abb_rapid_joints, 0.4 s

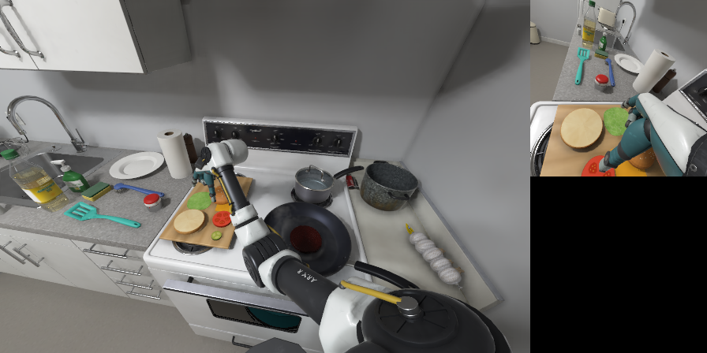R joints 46 1 81 24 -90 -4, 635 -150 145, -3 28 -96, 96 29 5, 72, tips 15 -12 123, 15 106 124, 6 43 74, -10 40 66, -22 39 59. Torso joints 417. Base. Head -33 37. Camera 69 -50 619, 67 -43 -61, -54 -84 0
MoveAbsJ [46.1,0.9,81.3,24.0,-90.3,-4.0], vmax, fine, tool0;
g_MoveTo 71.7;
Set_thumb [14.7,-12.3,122.9];
Set_index [15.3,105.6,123.7];
Set_middle [6.2,43.2,74.5];
Set_ring [-9.6,40.3,65.7];
Set_little [-21.6,39.1,59.3];
Set_torso [417.3];
Set_base [0.0,0.0,0.0];
Set_head [-33.0,37.0];

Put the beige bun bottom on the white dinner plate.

MoveAbsJ [46.5,-7.0,76.3,18.6,-91.0,-17.7], vmax, fine, tool0;
g_MoveTo 71.8;
Set_thumb [14.6,-12.6,122.9];
Set_index [15.9,105.0,123.7];
Set_middle [6.1,43.2,74.1];
Set_ring [-9.7,40.4,65.8];
Set_little [-21.4,39.1,59.3];
